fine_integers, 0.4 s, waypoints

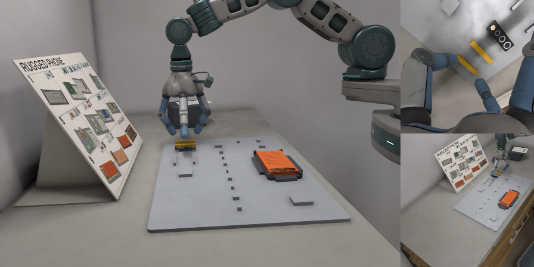R 657 -78 47, 0 0 -100, 99 12 0, 47, tips 0 -33 158, 124 0 138, 0 33 157, -124 0 138. Camera 524 933 286, 9 -97 -24, -100 -8 -4
65689,-7819,4718,20877,23466,-93,4660,0,-3294,15752,12385,0,13831,0,3267,15736,-12384,0,13784

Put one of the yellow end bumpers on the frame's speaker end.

65732,-7969,2902,20882,23469,38,4268,0,-3039,15828,12439,0,13771,0,3025,15809,-12465,0,13819
